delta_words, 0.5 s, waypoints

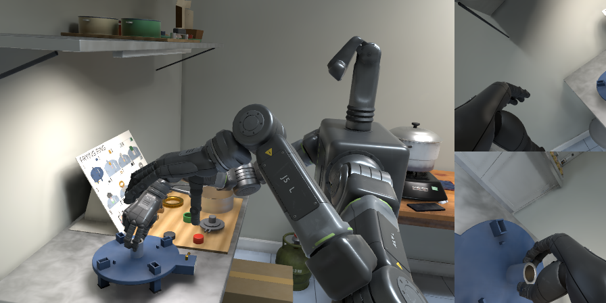R -223 552 946, -28 96 8, -33 -2 -95, 29, tips 16 23 125, 24 67 126, 6 67 125, -10 43 56, -22 42 51. L -95 287 621, -29 95 5, 94 30 -15, 96, tips 15 12 123, 21 -106 124, 4 -106 125, -13 -107 122, -28 -104 102. Base. Camera 1510, 2 28 96, 100 -5 0

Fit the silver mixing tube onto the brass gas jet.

R left 1 down 3 close 1t499499500i500500500m500500500r500499500l501499500 L right 0 tipaway 0 B500500500
